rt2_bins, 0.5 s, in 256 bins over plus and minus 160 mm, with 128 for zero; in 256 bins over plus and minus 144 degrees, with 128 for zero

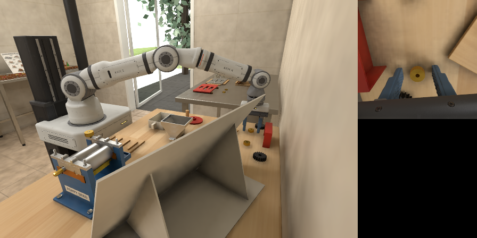R 763 259 867, 0 0 -100, -100 -2 0, 48. Base. Camera 786 -554 1245, -39 83 -39, 91 41 -2

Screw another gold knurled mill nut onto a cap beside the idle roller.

0 128 128 126 128 128 128 237 128 128 128
